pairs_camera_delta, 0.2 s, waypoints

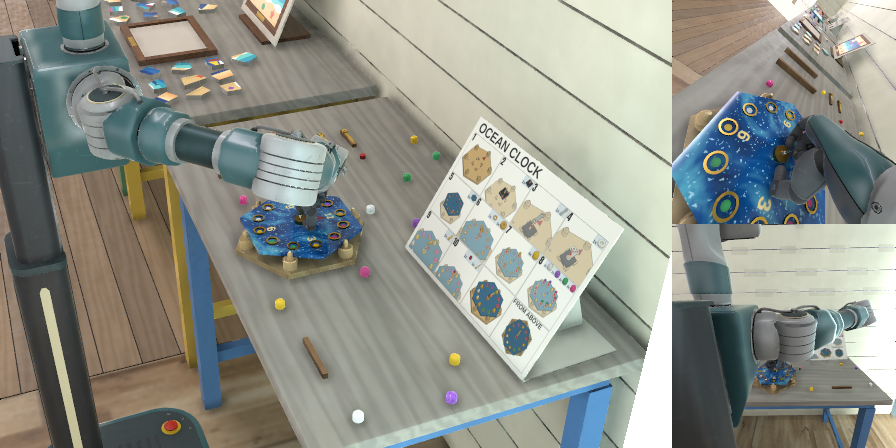R -63 -4 1835, 3 84 55, -30 -51 80, 17, tips 17 24 107, 17 70 108, 6 43 74, -10 40 65, -21 39 59. Base. Camera 1049, 0 -83 -55

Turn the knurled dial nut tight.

position x=-3 y=+0 z=+1 rotation rx=+0.1 ry=-18.3 rz=-11.4 grip=+1 thumb thumb_x=+0 thumb_y=-1 thumb_z=-1 index index_x=+0 index_y=+0 index_z=+0 middle middle_x=+0 middle_y=+0 middle_z=-1 ring ring_x=+0 ring_y=+0 ring_z=+0 little little_x=+0 little_y=+0 little_z=+0 | base forward=+0 left=+0 turn_left=+0.0
